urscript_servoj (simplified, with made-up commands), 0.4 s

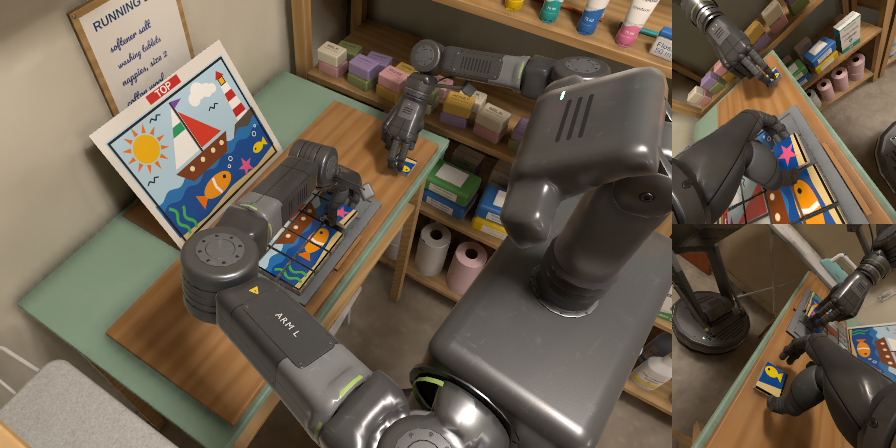R joints 64 67 -73 75 120 -82 -98, 413 -404 60, 0 0 -100, -14 99 0, 60, tips 15 9 125, 24 84 125, 6 84 125, -10 40 66, -21 39 60. L joints 87 -4 -105 72 96 -46 -10, 421 -179 67, -1 14 -99, -11 98 14, 48, tips 15 -14 124, 24 -77 125, 6 -77 125, -10 -42 56, -22 -41 51. Torso joints 345. Base. Camera 17 349 911, 37 -47 -80, -78 -63 1
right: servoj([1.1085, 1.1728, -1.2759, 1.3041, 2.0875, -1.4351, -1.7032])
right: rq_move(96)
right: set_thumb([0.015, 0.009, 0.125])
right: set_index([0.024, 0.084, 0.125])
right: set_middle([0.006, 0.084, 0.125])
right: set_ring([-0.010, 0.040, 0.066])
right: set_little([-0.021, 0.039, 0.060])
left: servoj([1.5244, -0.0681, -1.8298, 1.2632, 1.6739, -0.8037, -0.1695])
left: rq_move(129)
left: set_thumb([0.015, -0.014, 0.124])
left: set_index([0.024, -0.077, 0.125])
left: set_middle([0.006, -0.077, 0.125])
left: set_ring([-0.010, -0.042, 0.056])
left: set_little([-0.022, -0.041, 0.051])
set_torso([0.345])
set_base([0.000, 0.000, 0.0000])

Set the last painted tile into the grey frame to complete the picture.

right: servoj([1.0728, 1.1442, -1.2875, 1.2583, 2.0855, -1.4097, -1.7522])
right: rq_move(121)
right: set_thumb([0.015, 0.014, 0.125])
right: set_index([0.024, 0.079, 0.125])
right: set_middle([0.006, 0.079, 0.125])
right: set_ring([-0.010, 0.040, 0.065])
left: servoj([1.4408, -0.0648, -1.7691, 1.2404, 1.5809, -0.8408, -0.1772])
left: rq_move(165)
left: set_thumb([0.015, -0.015, 0.124])
left: set_ring([-0.011, -0.043, 0.056])
left: set_little([-0.021, -0.041, 0.051])
set_base([0.000, 0.000, -0.0002])
